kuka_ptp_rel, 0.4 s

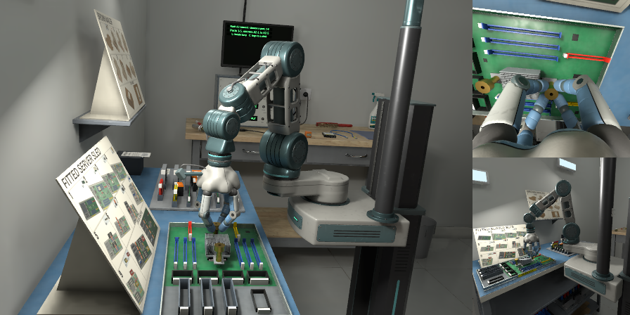R joints -15 -28 2 131 0 47 171, 426 231 67, 0 0 -100, -63 -78 0, 20, tips 0 -19 157, 20 0 157, 0 20 157, -19 0 157. Torso joints 575. Base. Camera 513 1277 486, -12 -97 -22, -99 11 7

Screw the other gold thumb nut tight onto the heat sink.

PTP_REL {A1 0.10, A2 -0.33, A3 0.03, A4 -0.03, A5 -0.01, A6 0.05, A7 -1.12}
GRIP(17.4)
SET_thumb({thumb_x -1.0, thumb_y -13.9, thumb_z 6.0})
SET_index({index_x 21.6, index_y 0.0, index_z 10.9})
SET_middle({middle_x -3.0, middle_y 22.2, middle_z 11.1})
SET_ring({ring_x -20.0, ring_y 0.0, ring_z 10.0})
